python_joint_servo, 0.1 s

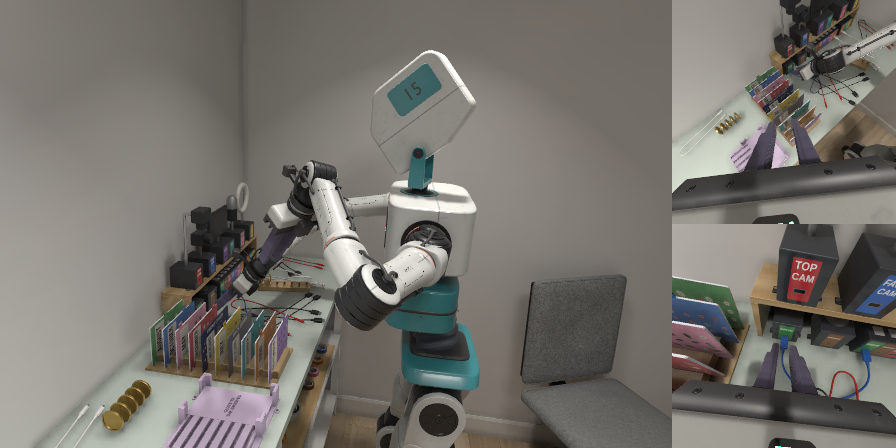R joints 78 18 -104 78 35 -57 84, 667 -77 59, 69 0 -73, 1 -100 0, 20. L joints 97 72 -59 130 101 -85 27, 407 212 370, 47 -33 -82, -57 -82 0, 30. Torso joints 394. Base. Camera 128 1218 767, 12 -95 -29, -99 -14 5
right.servo_j([1.360, 0.315, -1.820, 1.358, 0.619, -0.992, 1.465])
right.gripper.move(0.020)
left.servo_j([1.686, 1.258, -1.029, 2.274, 1.759, -1.486, 0.473])
left.gripper.move(0.030)
torso.move(0.394)
base.move(0.000, 0.000, 0.000)

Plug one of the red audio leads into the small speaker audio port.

right.servo_j([1.417, 0.389, -1.816, 1.460, 0.747, -0.964, 1.312])
right.gripper.move(0.030)
left.servo_j([1.689, 1.256, -1.028, 2.274, 1.760, -1.489, 0.475])
